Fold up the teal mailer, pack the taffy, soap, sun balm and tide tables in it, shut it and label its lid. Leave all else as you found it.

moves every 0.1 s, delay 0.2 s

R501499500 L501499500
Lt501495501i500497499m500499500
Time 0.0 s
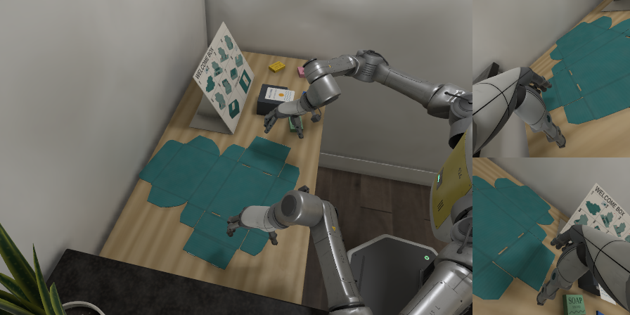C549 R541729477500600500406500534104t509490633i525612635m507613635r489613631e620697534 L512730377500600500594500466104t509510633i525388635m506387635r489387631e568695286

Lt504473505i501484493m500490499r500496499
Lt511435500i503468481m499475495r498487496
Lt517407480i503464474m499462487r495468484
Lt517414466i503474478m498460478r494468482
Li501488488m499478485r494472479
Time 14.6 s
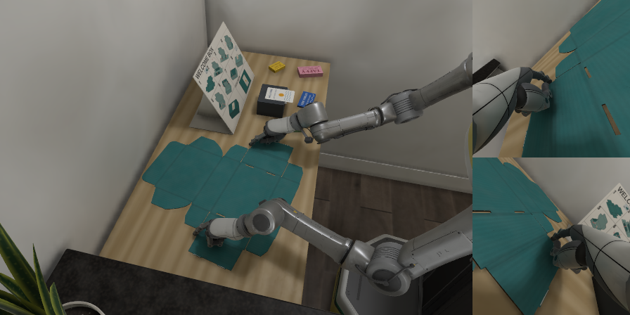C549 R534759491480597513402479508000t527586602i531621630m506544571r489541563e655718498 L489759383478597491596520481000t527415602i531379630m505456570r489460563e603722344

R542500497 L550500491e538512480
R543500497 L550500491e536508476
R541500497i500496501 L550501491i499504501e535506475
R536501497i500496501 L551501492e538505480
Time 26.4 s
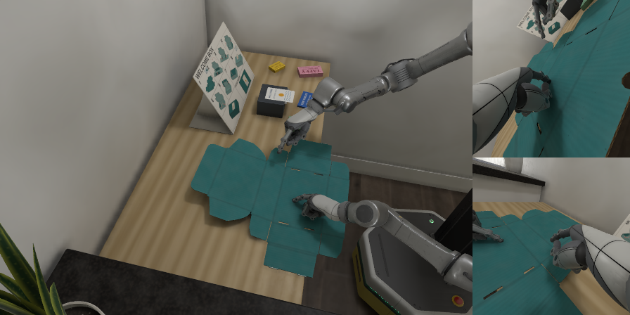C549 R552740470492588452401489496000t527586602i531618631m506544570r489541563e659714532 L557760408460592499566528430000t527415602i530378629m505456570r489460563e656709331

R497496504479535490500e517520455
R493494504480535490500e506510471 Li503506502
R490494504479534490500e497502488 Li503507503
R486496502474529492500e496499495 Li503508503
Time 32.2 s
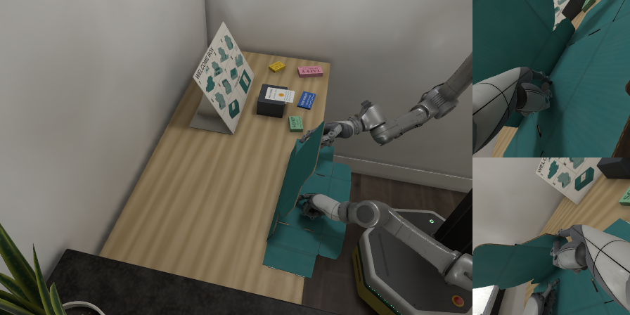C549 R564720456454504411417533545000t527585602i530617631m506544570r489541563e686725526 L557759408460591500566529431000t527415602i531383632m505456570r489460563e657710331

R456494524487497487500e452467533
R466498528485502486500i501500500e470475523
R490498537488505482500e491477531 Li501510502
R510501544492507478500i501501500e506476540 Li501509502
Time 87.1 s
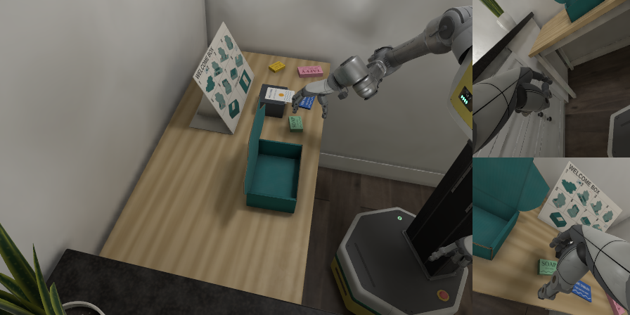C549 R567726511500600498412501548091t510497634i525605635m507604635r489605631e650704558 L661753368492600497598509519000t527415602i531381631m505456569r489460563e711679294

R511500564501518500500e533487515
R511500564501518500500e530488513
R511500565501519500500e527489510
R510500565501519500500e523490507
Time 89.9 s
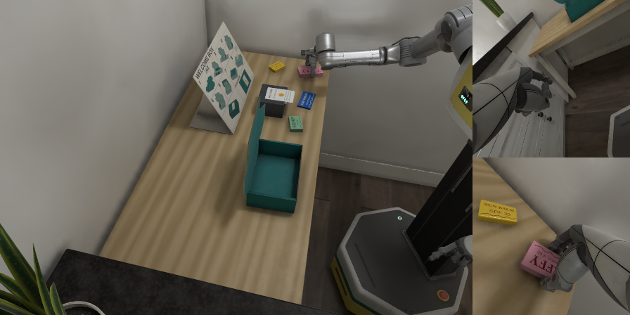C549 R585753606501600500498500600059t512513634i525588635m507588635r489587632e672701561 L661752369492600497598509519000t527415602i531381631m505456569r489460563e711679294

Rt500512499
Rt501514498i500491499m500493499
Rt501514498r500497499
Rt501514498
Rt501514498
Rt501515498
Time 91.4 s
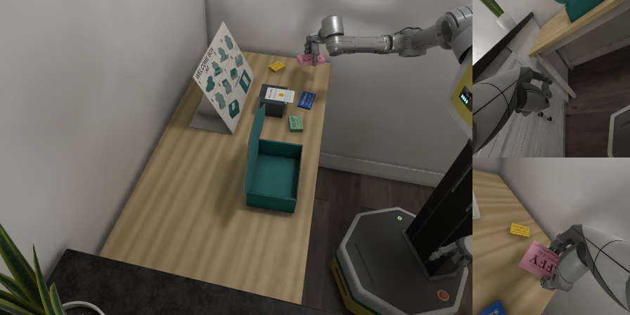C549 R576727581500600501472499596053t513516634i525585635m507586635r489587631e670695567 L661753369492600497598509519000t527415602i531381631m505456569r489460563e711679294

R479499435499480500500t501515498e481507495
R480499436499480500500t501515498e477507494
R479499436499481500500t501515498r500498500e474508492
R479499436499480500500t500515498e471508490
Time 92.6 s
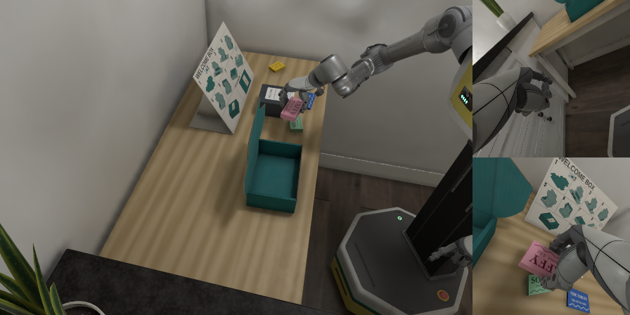C549 R549727499500600501408500539053t513516634i525585635m507586635r489587631e632704551 L661753368492600497598509519000t527415602i531381631m505456569r489460563e711679294

R482498435499485500500t500515498e462505465
R482499435499489501500t500515498e463506459
R483499435t500515498e464507451
R483498435t500515498e466505446
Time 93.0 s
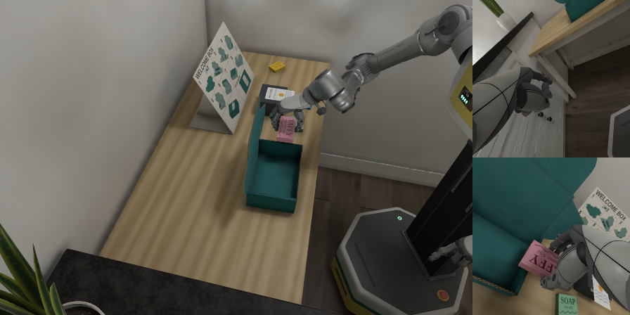C549 R541727475501600501402500521053t513516634i525585635m507586635r489587631e615707536 L661753368492600497598509519000t527415602i531381631m505456569r489460563e711679294

R483498435t500515498e468501444
R484503436t500515498e473499445
R485510438t500515498i499492499e479498447
R489510454t500515498
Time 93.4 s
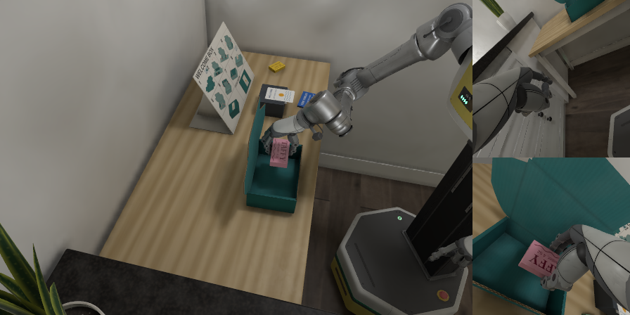C549 R533728443501600500402501521053t513516634i525585635m507586635r489587631e601708512 L661753368492600497598509519000t527415602i531381631m505456569r489460563e712679294

R495505479t500515498
Rt500515498
R501499502t500515498
Rt500515498
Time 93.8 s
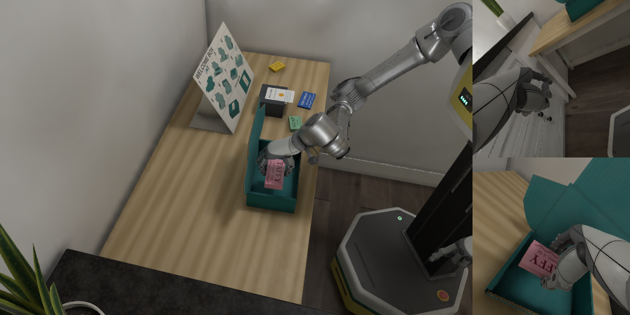C549 R530731434500600500402500520053t513516634i524585635m507586635r489587631e598707502 L661753368492600497598509519000t527415602i531381631m505456569r489460563e712679294

Rt500515498
Rt500515498
R500499500t500515498
Rt500515498
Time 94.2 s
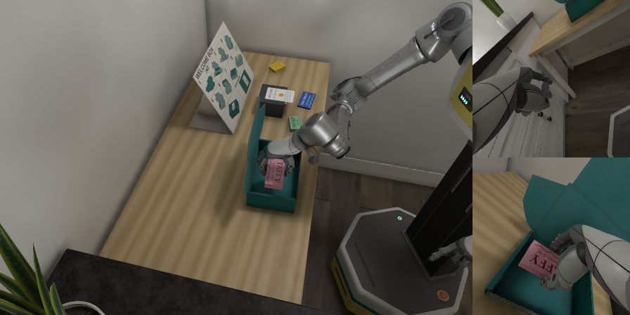C549 R530731434500600500402500520053t513516634i524585635m507586635r489587631e598707502 L661753368492600497598509519000t527415602i531381631m505456569r489460563e712679294

Rt500515498
Rt500515498
Rt500515498
R501503501t500515498
R501518501500499500500t500515498
R501533501t500515498
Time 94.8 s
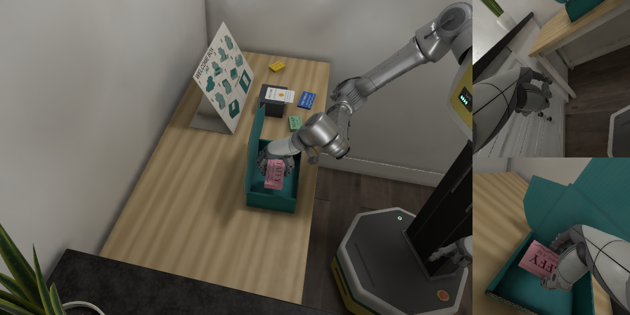C549 R530731433500600500402500520053t513516634i524585635m507586635r489587631e598707502 L661753368492600497598509519000t527415602i531381631m505456569r489460563e712679294

R502541501500499500500t500515498
R502540501500499500500t500515498e510507503
R501529501t500515498
R501517502t500515498
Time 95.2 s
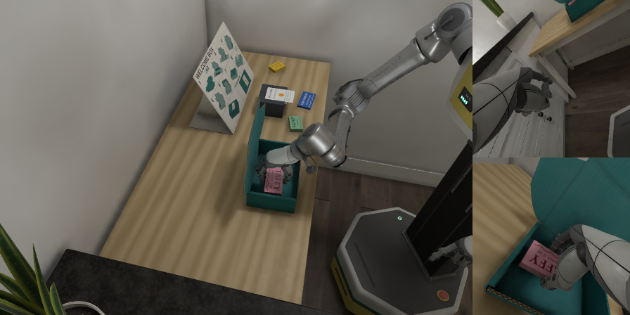C549 R530746433501600500402501519053t513516634i524585635m507586635r489587631e603711502 L661753368492600497598509519000t527415602i531381631m505456569r489460563e712679294

R502507501t500515498
R501501501t500515498
Rt500515498
Rt500515498
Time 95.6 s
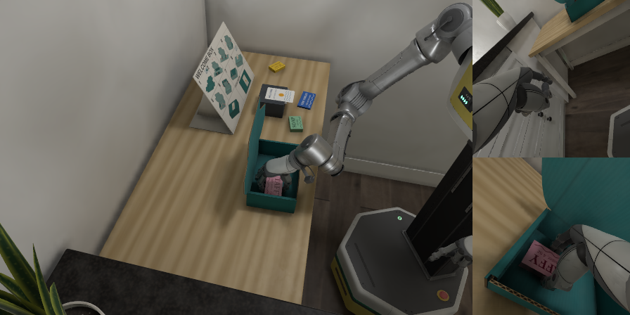C549 R531753433500600500402500519053t513516634i524585635m507586635r489587631e604712503 L661753368492600497598509519000t527415602i531381631m505456569r489460563e712679294

Rt500515498
Rt500515498
Rt500515498
R500499502t500515498
Rt500515498
Rt500515498
Rt500515498
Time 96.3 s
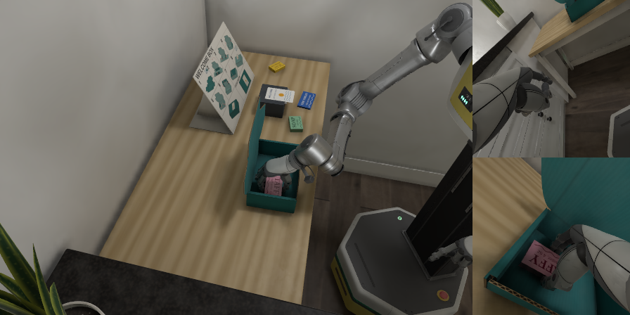C549 R530753434500600500402500519054t513516634i525585635m507586635r489587631e604712503 L661753368492600497598509519000t527415602i531381631m505456569r489460563e712679294

Rt500515498
Rt500507499i500496499m500497499r500499500
Rt500499500i500499500m500499500r500499500
Ri500501500m500501500r500501500
hold
Rt500501500i500501500m500502500r500502500
Rt500499500i500502500r500502500
Rt499496500i500506500m500505500r500505500
Rt499491500i500508500m500508500r500508500
Rt498490500i500510500m500510500r500510500
Rt498490500i500510500m500511500r500511500
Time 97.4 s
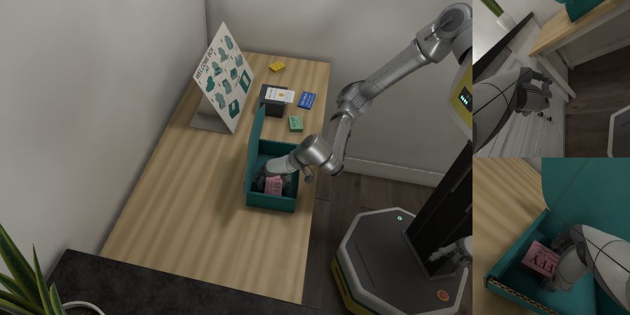C549 R530753434500600500402500519065t512510634i525591635m507592635r489593631e604712503 L661753368492600497598509519000t527415602i531381631m505456569r489460563e712679294

Rt498490500i500511500m500511500r500511500
Rt498490500i500511500m500511500r500510500
Rt499491499i500509500m500509500r500509500
Ri500505500r500505500
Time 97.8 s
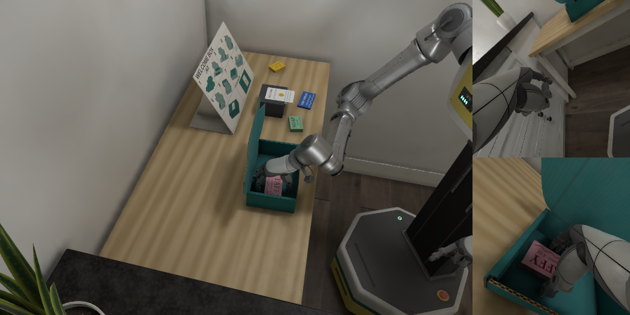C549 R530753434500600500402500519093t510497634i525605636m507606635r489606631e604712503 L661753368492600497598509519000t527415602i531381631m505456569r489460563e712679294

hold
hold
R501492501
R501479501
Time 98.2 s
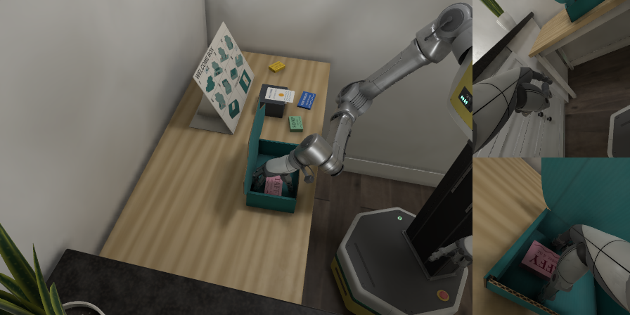C549 R530753434500600500402500519103t509491633i525611635m507611635r489611631e604712503 L661753368492600497598509519000t527415602i531381631m505456569r489460563e712679294

R501462503
R502447507e486488505
R506448520500498500500e489488517
R511461541500497500500e501493535
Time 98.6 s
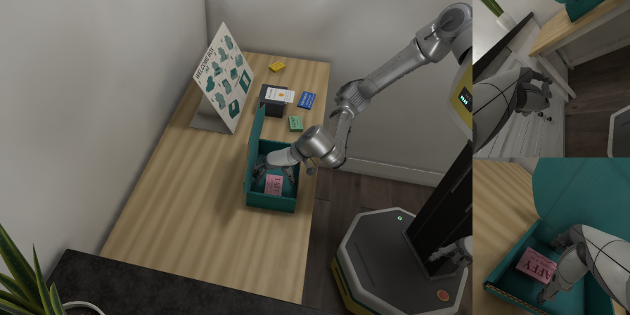C549 R531738435500600500402500519103t509491633i525610636m507611635r489611631e601709504 L661753368492600497598509519000t527415602i531381631m505456569r489460563e712679294

R516479556500497499500e514497549
R518491563500496499500e524497557
R518498565500496500500e530495559
R518500565500496500500
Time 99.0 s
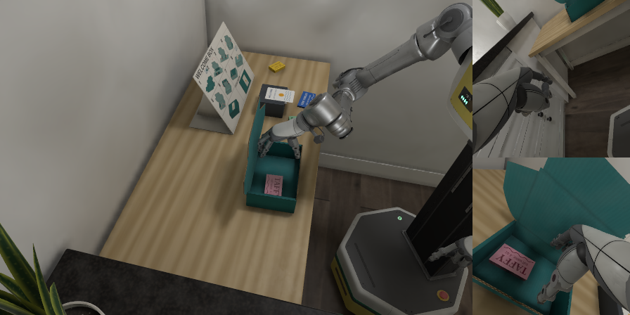C549 R537727460500600499401500513103t509491633i525610636m507611635r489611631e606707523 L661753368492600497598509519000t527415602i531381631m505456569r489460563e712679294

R518500565501496500500
R518500564501496500500
R518501564500497499500
R518503564500497499500e545472552
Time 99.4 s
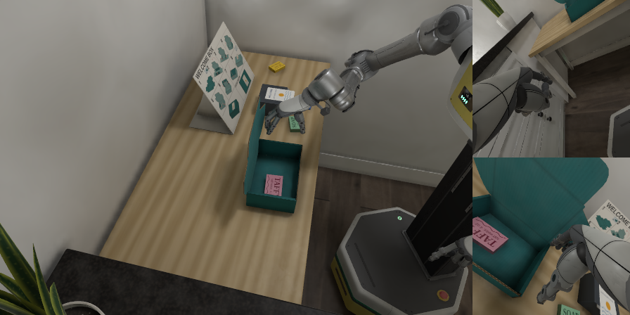C549 R544727484499600500400499507103t509491633i525610636m507611635r489611631e623702549 L661753368492600497598509519000t527415602i531381631m505456569r489460563e711679294

R517513559500496500500
R514528551500496500500
R510529536
R505515516
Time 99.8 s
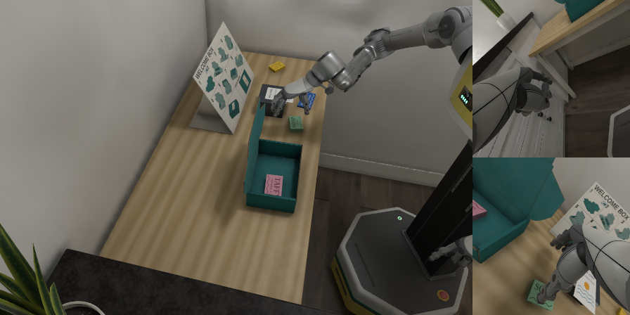C549 R552735512501600499400501501103t509491633i525610636m507611635r489611631e643692567 L661752369492600497598509519000t527415602i531381631m505456569r489460563e711679294

R502504503501500501500
hold
R501499499500500500500
hold
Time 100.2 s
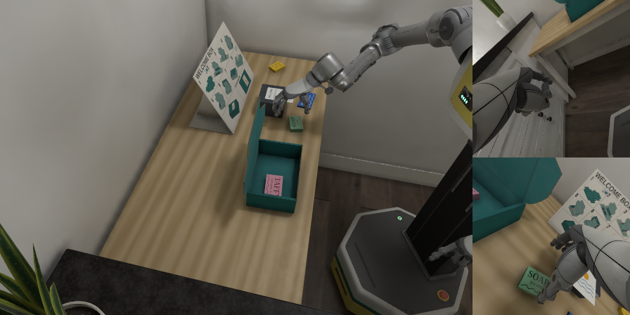C549 R552738514500600500400500501103t509491633i525610636m507611635r489611631e648691569 L661753368492600497598509519000t527415602i531381631m505456569r489460563e711679294

hold
R501512499500498500500
R501525498500497500500
R502531499500498500500
R501530500
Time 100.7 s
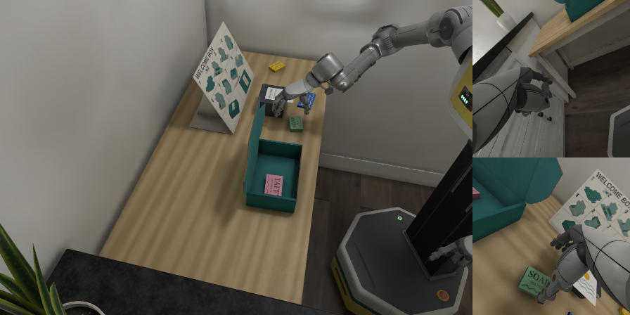C549 R552743513500600500400500498103t509491633i525610636m507611635r489611631e648693567 L661753369492600497598509519000t527415602i531381631m505456569r489460563e711679294

R501523500
R501512500
R501504500
hold
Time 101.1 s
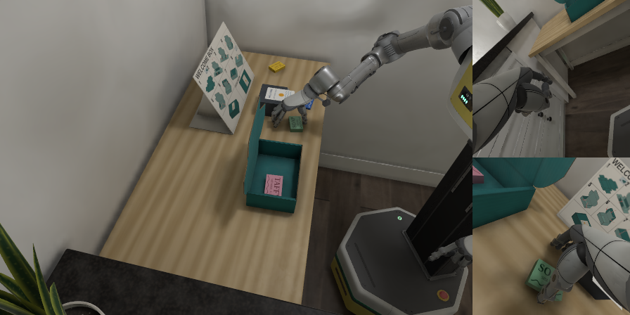C549 R552753513500600500400500498103t509491633i525610636m507611635r489611631e651698564 L661753369492600497598509519000t527415602i531381631m505456569r489460563e711679294

hold
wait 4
R501499499
hold
R501499500
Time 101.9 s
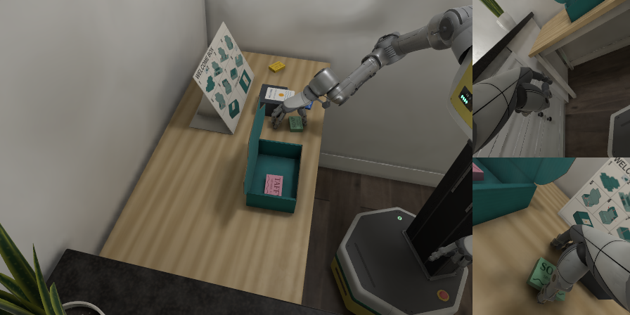C549 R552753513500600500400500498103t509491633i525610636m507611635r489611631e651698564 L661753369492600497598509519000t527415602i531381631m505456569r489460563e711679294

hold
Rt501504501m500498500r500499500
Rt501507501i500497500m500495500r500495500
Rt502510500i500493500m500491500r500492500
Rt502511500i500491500m500490500r500490500
Rt502510500i500491500m500489500r500489500
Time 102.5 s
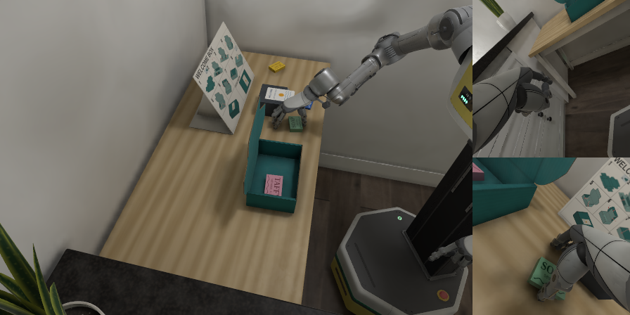C549 R552753513500600500400500498089t510500634i525605636m507604635r489605631e651698564 L661753369492600497598509519000t527415602i531381631m505456569r489460563e711679294

Rt502510500i500490500m500489500r500489500
Rt502510500i500490500m500489500r500489500
Rt502511500i500490499m500489500r500489500
Rt502511500i500490500m500489500r500489500
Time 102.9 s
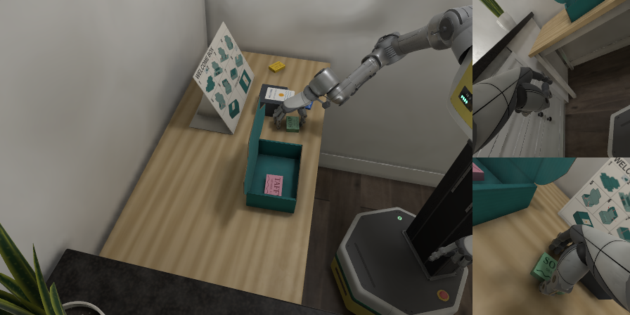C549 R552753513500600500400500498067t512510634i525594636m507592635r489593631e651698564 L661753369492600497598509519000t527415602i531381631m505456569r489460563e711679294

Rt502510500i500490500m500489500r500489500
Rt501507500i500490500m500495500r500495500
Rt500499500i500499500m499500500r500496500
Rt500505499i500499499m500500499
